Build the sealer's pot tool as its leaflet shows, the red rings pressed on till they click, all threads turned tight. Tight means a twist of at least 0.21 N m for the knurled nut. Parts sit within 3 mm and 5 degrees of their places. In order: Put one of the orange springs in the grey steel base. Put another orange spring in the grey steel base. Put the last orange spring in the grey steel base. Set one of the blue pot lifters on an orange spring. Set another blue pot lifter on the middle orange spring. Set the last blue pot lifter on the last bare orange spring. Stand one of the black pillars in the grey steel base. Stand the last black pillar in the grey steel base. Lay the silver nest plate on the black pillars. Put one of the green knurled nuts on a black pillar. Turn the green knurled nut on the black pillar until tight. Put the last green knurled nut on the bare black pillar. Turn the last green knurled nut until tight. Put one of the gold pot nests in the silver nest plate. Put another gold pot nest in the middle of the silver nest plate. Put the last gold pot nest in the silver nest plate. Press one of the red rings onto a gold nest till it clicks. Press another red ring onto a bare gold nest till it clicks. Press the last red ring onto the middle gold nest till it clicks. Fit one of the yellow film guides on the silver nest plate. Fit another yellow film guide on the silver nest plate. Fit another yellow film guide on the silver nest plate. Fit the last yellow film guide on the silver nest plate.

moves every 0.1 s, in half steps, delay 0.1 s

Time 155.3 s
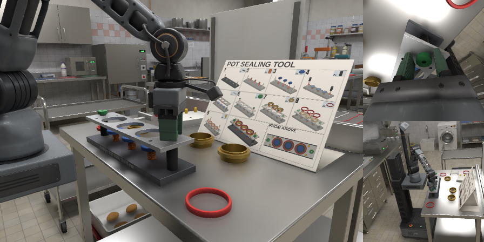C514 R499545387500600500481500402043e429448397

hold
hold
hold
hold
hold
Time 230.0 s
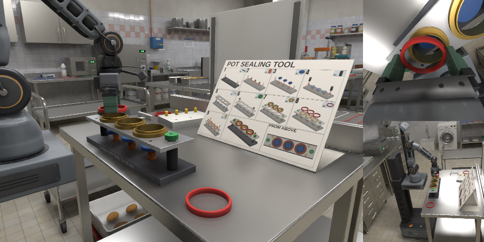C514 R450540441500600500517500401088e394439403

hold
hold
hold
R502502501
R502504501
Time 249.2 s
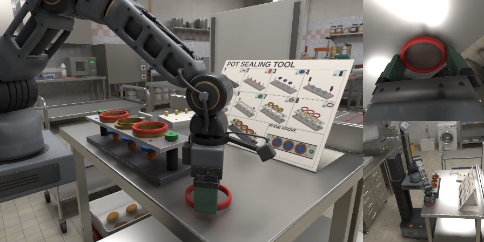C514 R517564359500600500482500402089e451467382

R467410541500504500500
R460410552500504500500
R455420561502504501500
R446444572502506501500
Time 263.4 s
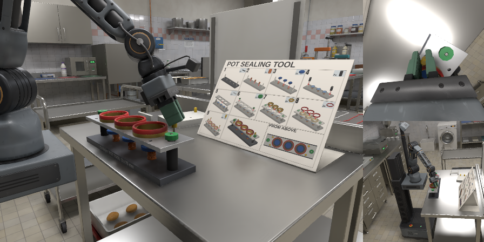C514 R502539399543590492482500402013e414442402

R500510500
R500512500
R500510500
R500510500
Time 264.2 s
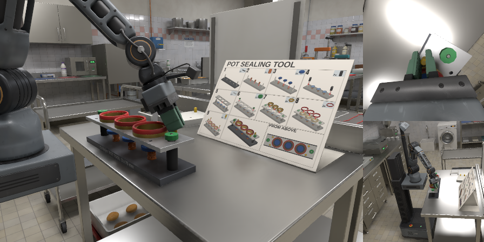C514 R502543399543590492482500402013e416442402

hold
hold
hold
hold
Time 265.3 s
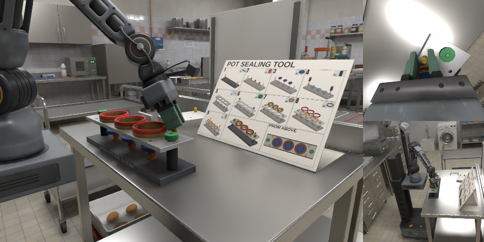C514 R502539399543590492482500402021e413442402

R502466525502508507500
R506482548504518511500
R508502573504526517500
R511510594507532522500
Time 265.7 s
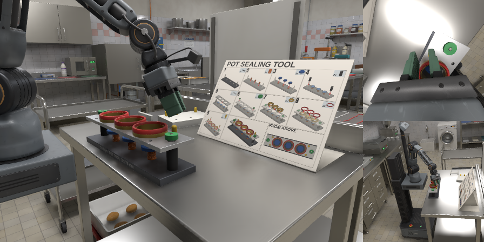C514 R502534404539592490475500403028e413441404

R512508606510534525500
R512504611512536523500
R511504613514538523500
R511504615517538523500
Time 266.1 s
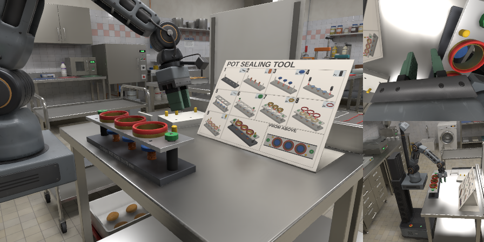C514 R504535429518598489449499414032e426447413

R512504614517538523500
R514506615519538521500
R513508617521536518500
R513508617522536517500
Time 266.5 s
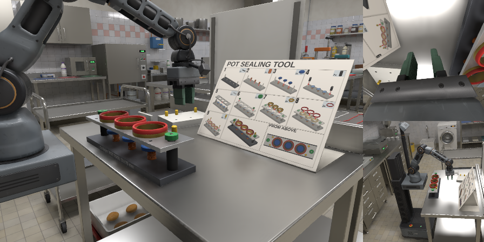C514 R507536453500600499427499431032e437455422

R514508615524538515500
R517512615525538514500
R518512616526538512500
R518514616526538509500
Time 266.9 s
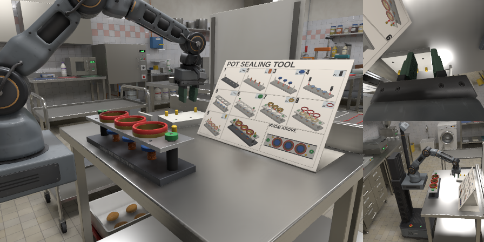C514 R509539477490598516412499453032e445465431

R518516616528538508500
R518516616529538506500
R521516616529538504500
R522518615530538502500
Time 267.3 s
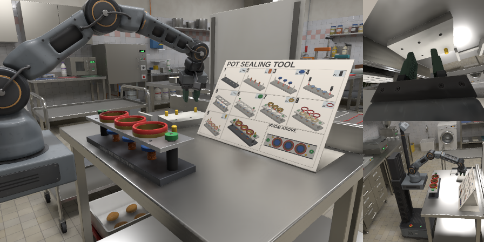C514 R512542502491593537402499479032e449475439

R522520615528538501500
R523520610528536498500
R523522605527534497500
R519520582521528497500
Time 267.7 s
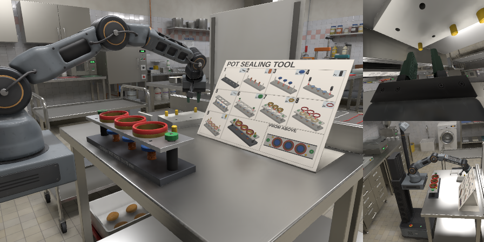C514 R516545523500585553400499502032e451484445

R514514557515520497500
R509506532511512496500
R508502515
hold
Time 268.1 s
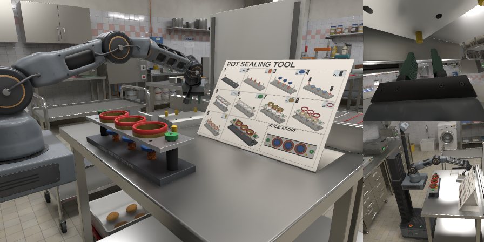C514 R518549537510578561402499517032e451493451

R503500500501502498500
hold
hold
hold
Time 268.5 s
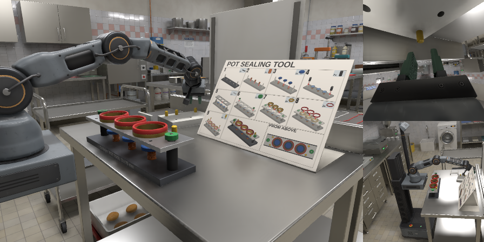C514 R519549537511578562402500518032e451492451

hold
R500520500
R501538498
R500546500
R500534500
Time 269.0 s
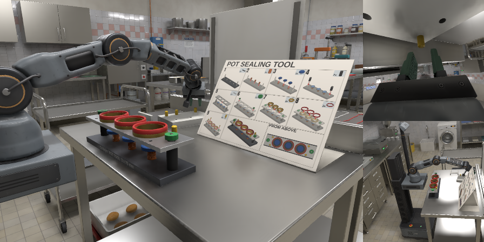C514 R519553537511578562402500518032e451494451

R498520499
hold
hold
R502498501500500500476
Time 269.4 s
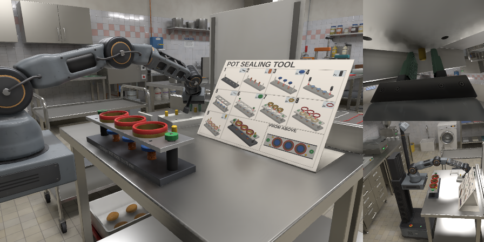C514 R518557536511578562402500518032e452496452

hold
R500500500
hold
hold
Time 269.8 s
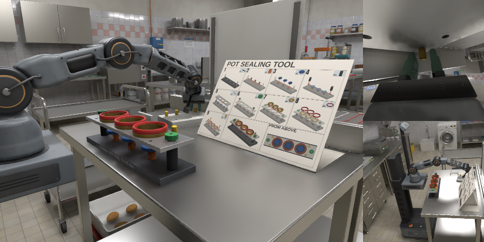C514 R519557537511578562402500518019e452496452

hold
hold
hold
R500492500
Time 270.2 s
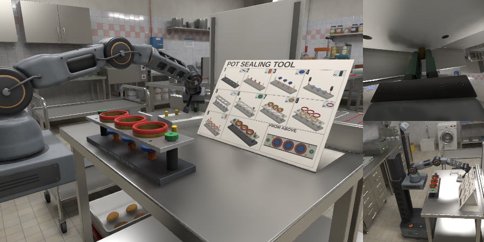C514 R519557537511578562402500518013e452496452

R500482500
R500468500
R498460499
R491458489500494500500
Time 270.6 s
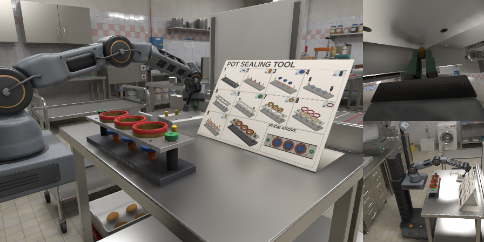C514 R519553537511578562402500518013e451493451

R477464478500488500500
R457472458500478500500
R439480439500468500500
R428480427500462503500
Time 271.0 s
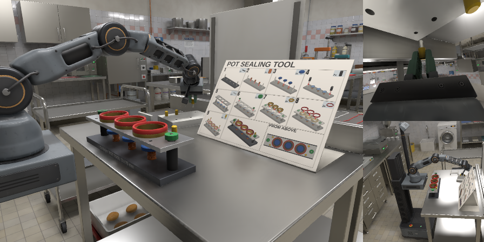C514 R514546532507578563401500510012e449484448

R422478422500460503500
R421478421499458502500
R420478418500458500500
R420480418499458502500
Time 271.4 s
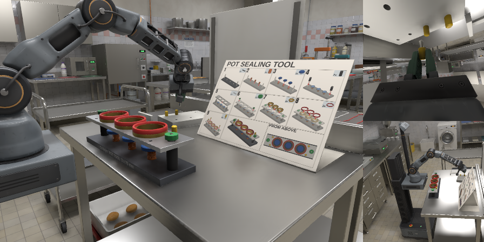C514 R498542516489578562402500482012e443467438

R420482418499456502500
R420484418499456502500
R422484416499458502500
R420486415499458502500
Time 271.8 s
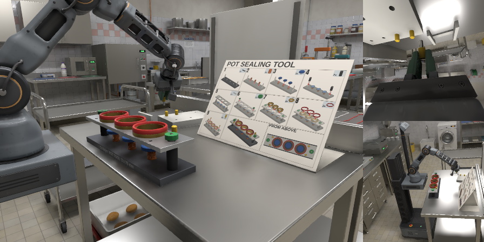C514 R480538496469578555413500451012e434455427

R420488415499456502500
R420488415499456502500
R423484415499458502500
R423482415499458502500
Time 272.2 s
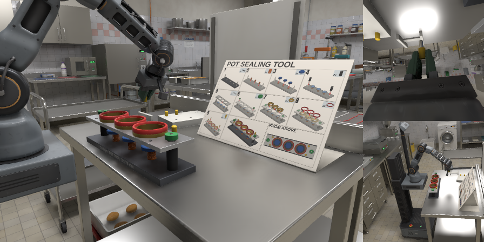C514 R463535478454578543432500427012e425448420

R423480415499458502500
R423482415500458500500
R423484415500458500500
R429498420499460502500
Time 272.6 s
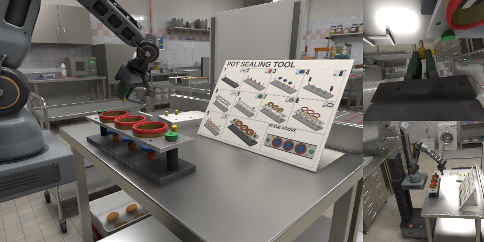C514 R449531463445578530453501412012e416443414

R438512428497464500500
R452522445499472502500
R467524461499480502500
R484518478499488502500
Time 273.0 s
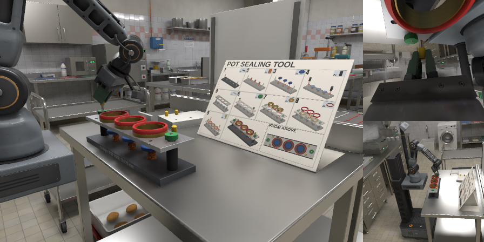C514 R435534447439578514478500402012e408441410

R494510489
hold
hold
hold
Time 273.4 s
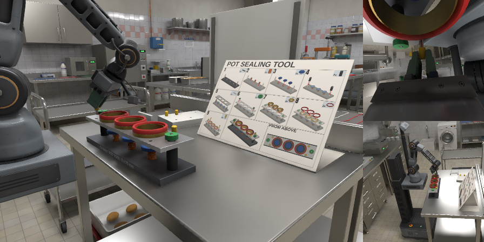C514 R433536445438577511482500402013e408441410

R498500499
R497500495
R497500495
R500504497
R500508500
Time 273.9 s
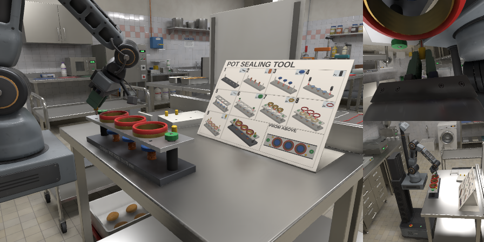C514 R433536444438578512481500402013e408441409

R500510500
R500510500
R500510500
R500510500
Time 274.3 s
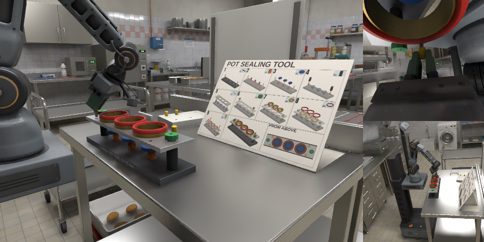C514 R433538444438577511481500402013e410441410

R500510500
R500510500
R500510500
R500510500
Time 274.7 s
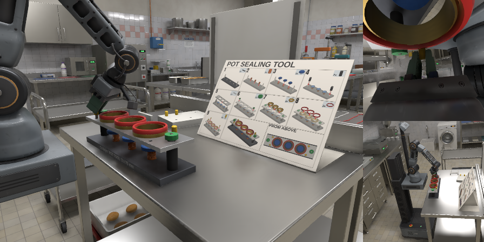C514 R433540444438577511481500402013e411442411

R500510500
R500508500
R500506500
R500504500498500499510
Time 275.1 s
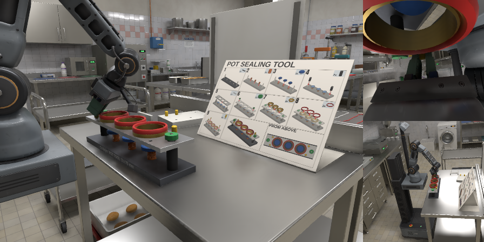C514 R433542444438577511481500402013e412442411

R500502500500500500509
hold
R500500500500500500500
hold
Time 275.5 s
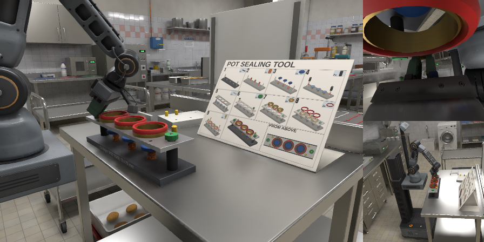C514 R433542444438577511481500402016e412442412

hold
hold
hold
R500494500
R500486500
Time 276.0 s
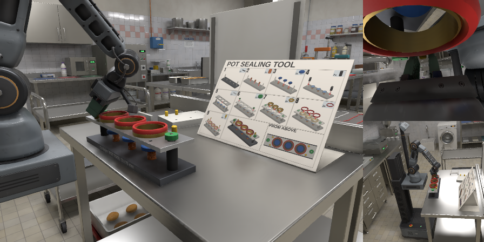C514 R433542444438578511482499402022e412442411

R500476500
R502468501500498500511
R505464507500494497500
R511468515500488494500
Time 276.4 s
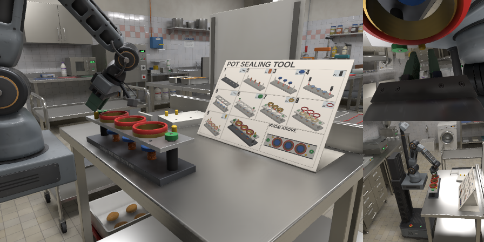C514 R433536444439578510483500401022e408441410

R523484531499478492500
R536504547499466489500
R550512565499454483500
R558510574501448480500
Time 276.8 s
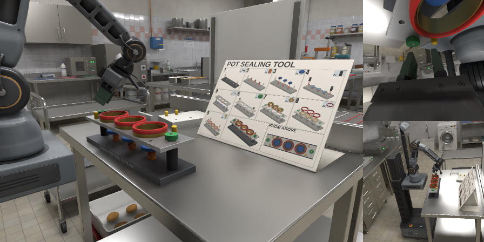C514 R440535454445583496507499400033e413443416

R561508579506444478500
R561510579508444478500
R562512581510444479500
R564514582510442479500
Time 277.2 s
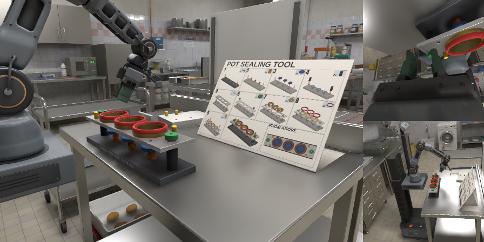C514 R453537471463591481546500411033e420448428

R563516583514442481500
R563518583516444482500
R563522583517444483500
R563526586520442486500
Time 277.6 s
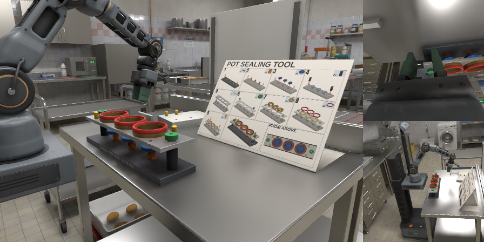C514 R466540489484597479578500438033e426456440

R561528588520442489500
R561530585522444490500
R560532584522444493500
R557532581521446494500
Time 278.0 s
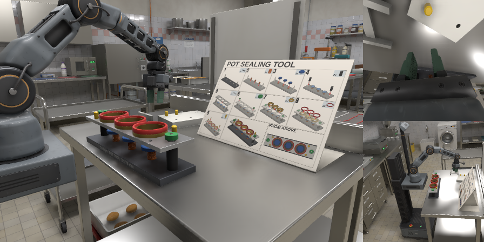C514 R478546507497599490597501475033e432467449

R544530565518458494500
R532526546515470497500
R517514526508482499500
R511506512506492500500
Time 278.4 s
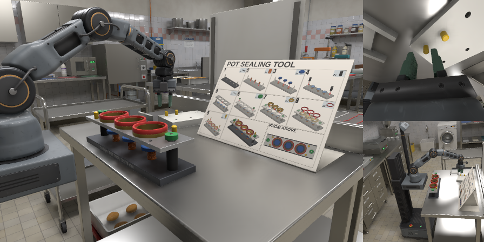C514 R485551517500600499600500498033e435475454

R505502504503498500500
hold
hold
hold
R498518499
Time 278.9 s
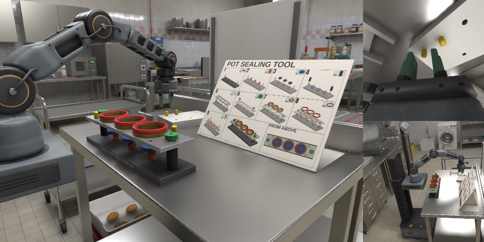C514 R486552518500600500600500499033e436476455

R498538499
R498544499
R500534500
R500520497
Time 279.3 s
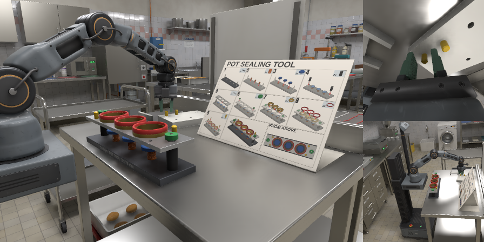C514 R486559518500600500600500499033e437479456

hold
hold
R500498500500500500475
hold
hold
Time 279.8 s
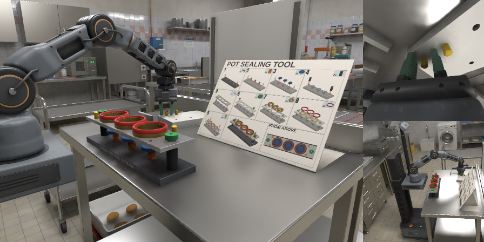C514 R486560518500600500600500499033e437479456

hold
hold
hold
hold
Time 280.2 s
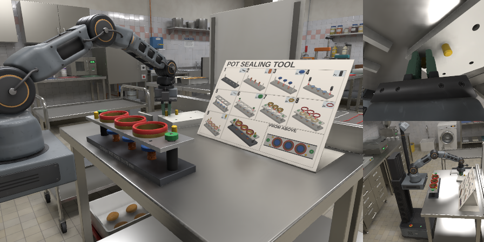C514 R486560518500600500600500499013e437479456

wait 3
R500492500
R500482500
R500468500
R498460499
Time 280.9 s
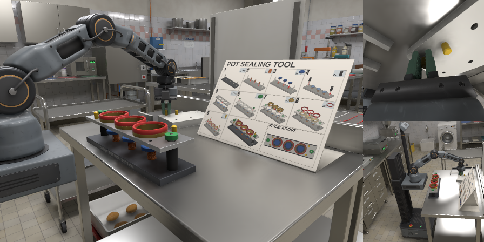C514 R486558518500600500600500499013e437478455

R494456489
R484458476
R470466453
R457472434
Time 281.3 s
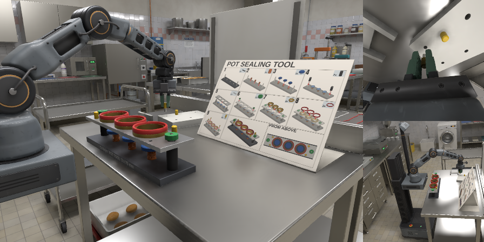C514 R484550516500600500600500499013e435472452

R452472421
R449470419
R449472416
R447476414
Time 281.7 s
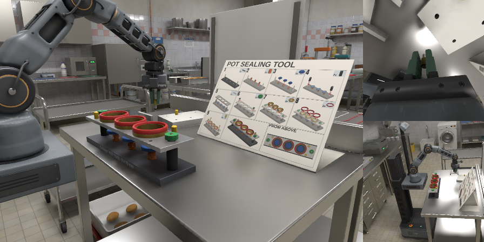C514 R473543498500600501600500499013e424454437

R446480413
R444484415
R444486415
R446490413
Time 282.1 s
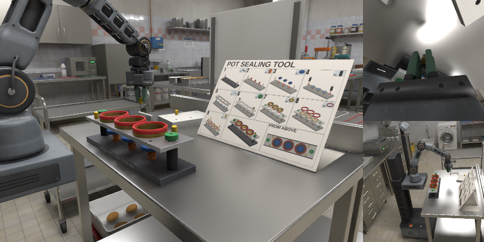C514 R462539480500600501600500499013e413444423

R449494416
R452498421
R462500438
R471502457
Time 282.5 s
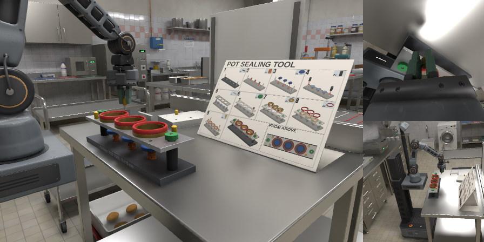C514 R451538462500600501600500499013e402440411

R486502477
R494502489
hold
hold
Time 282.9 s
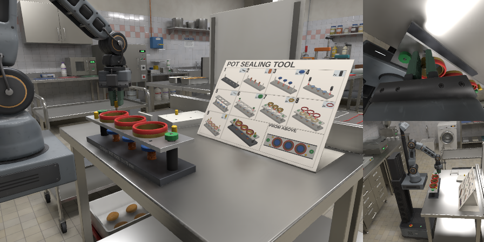C514 R448539458500600500600500499013e400440408

hold
R500502500
R499504502
R500506503
R500508503
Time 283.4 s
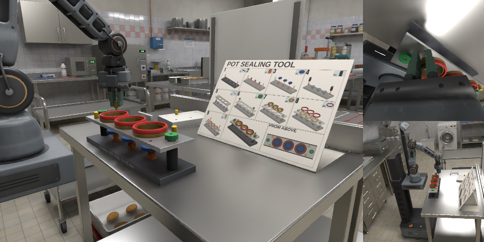C514 R448539458500600500600500499013e401440409

R500510500
R498512499
R500510500
R502510501
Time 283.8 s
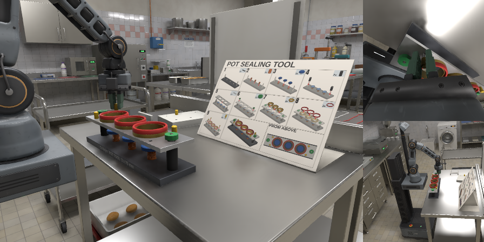C514 R448542458500600500600500499013e402440410

R500510500
R500512500
R500510500
R500510500
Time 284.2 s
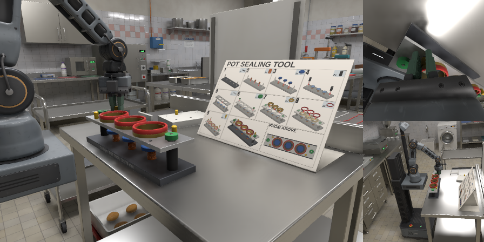C514 R448544458500600500600500499013e403440411

R500510500
R500508500
R500504500500500500510
R500500500500500500508
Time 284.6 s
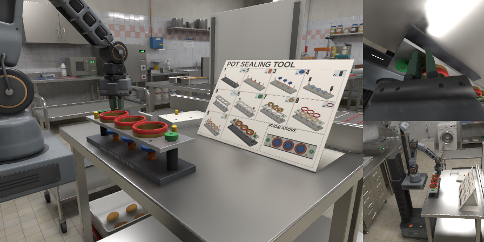C514 R448545458500600500600500499013e404440412

hold
hold
hold
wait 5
R500494500
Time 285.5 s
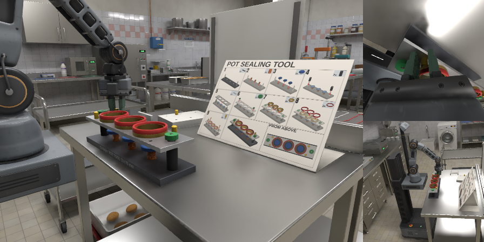C514 R448545458500600500600500499021e404440412

R500486500
R500476500
R502468501500500500511
R509464511
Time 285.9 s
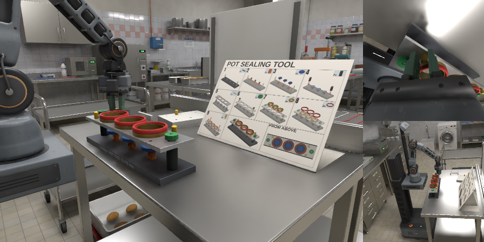C514 R448541458500600500600500499021e401440410

R519468524
R537486546
R553502564
R564510579
